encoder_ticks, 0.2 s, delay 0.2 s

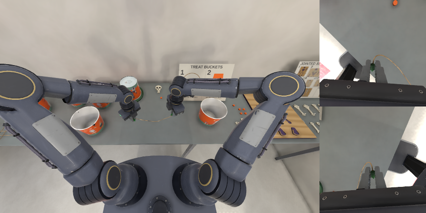R joints 19 45 59 110 -57 73 -45, 401 -82 207, 0 0 -100, -92 -39 0, 10. L joints 10 29 25 118 -43 49 -89, 389 163 167, 0 0 -100, 72 -70 0, 10. Torso joints 575. Base. Head 0 54. Camera 46 0 778, 58 0 -81, 0 -100 0
2265,2558,2717,3297,1395,2875,1534,10,2164,2373,2329,3393,1557,2605,1034,10,575,0,0,2048,2047,2667

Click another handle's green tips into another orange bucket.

2322,2526,2728,3277,1417,2886,1475,0,2084,2366,2321,3304,1629,2695,1217,0,575,0,0,2048,2048,2667
